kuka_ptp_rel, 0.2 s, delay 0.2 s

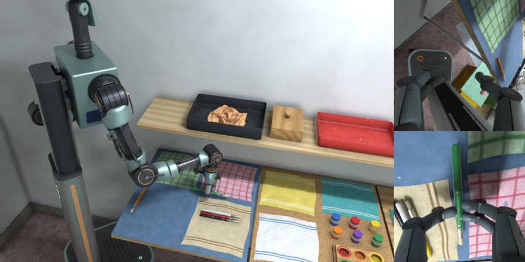R joints 6 15 86 16 -91 -46, 451 -331 804, 1 2 -100, 71 70 2, 7, tips 0 -13 129, 12 11 130, -12 11 130. L joints -48 -7 126 31 -74 80, 187 93 834, 14 -54 -83, 1 -84 55, 59, tips 0 39 146, 12 -38 146, -12 -38 146. Torso joints 810. Base. Camera -216 -1330 1975, 42 71 -56, 87 -49 2

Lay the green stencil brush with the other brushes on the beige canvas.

R: PTP_REL {A1 -0.63, A2 4.95, A3 -0.50, A4 4.67, A5 0.75, A6 -1.26}
R: GRIP(0.0)
L: PTP_REL {A1 0.01, A2 0.10, A3 -0.01, A4 0.08, A5 0.03, A6 0.05}
L: GRIP(59.5)
